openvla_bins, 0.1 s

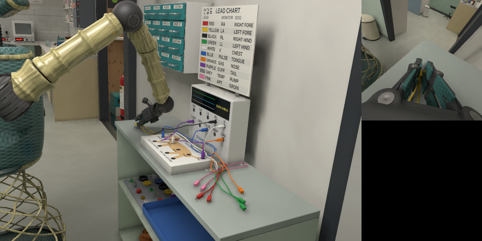R -218 1 1747, -62 35 70, 70 -17 70, 12. Base. Camera 1328, 4 -96 -29

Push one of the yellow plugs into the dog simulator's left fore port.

133 128 130 128 137 131 1 128 128 128
